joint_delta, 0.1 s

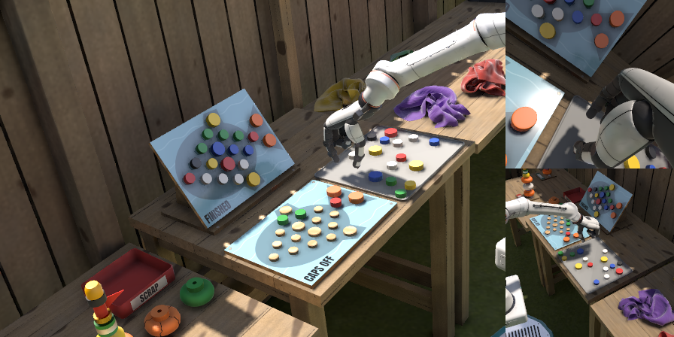R joints -22 11 107 -22 30 14, 641 237 886, 1 1 -100, 98 20 1, 28, tips 21 32 176, 22 101 178, 9 62 105, -14 58 93, -30 56 85. Torso joints 374. Base. Camera -575 1289 1764, 75 -46 -47, -58 -80 -16

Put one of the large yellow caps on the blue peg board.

R538498507446505568499t500499500i500500500m500500500r500500500l500500500 B500500500
